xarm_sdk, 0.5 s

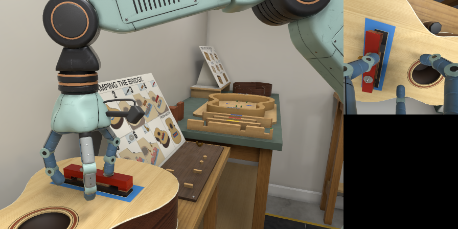R 505 283 135, -1 0 -100, 26 97 0, 79, tips 0 -50 147, 40 23 147, -40 23 147. Base. Camera 225 628 354, 33 -91 -24, -94 -35 2
arm.set_servo_cartesian([504.6, 282.7, 134.8, -179.8, -0.4, 164.8])
arm.set_gripper_position(471)
arm.move_thumb(0.0, -50.5, 146.5)
arm.move_index(39.9, 23.1, 146.6)
arm.move_middle(-39.5, 22.7, 146.9)
base.move(0.0, 0.0, 0.0)

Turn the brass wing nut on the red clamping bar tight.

arm.set_servo_cartesian([508.6, 249.6, 134.5, -180.0, -0.1, 165.0])
arm.set_gripper_position(449)
arm.move_thumb(0.0, -45.5, 146.5)
arm.move_index(39.8, 23.1, 146.7)
arm.move_middle(-39.5, 22.6, 146.9)
base.move(-0.1, 0.0, 0.0)
